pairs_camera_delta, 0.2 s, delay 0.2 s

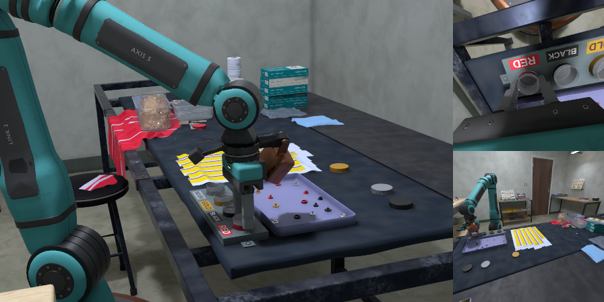R 34 130 1128, 5 96 27, -28 -24 93, 41. Camera 464, -5 -96 -27

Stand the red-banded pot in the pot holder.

position x=+0 y=+0 z=+0 grip=+21
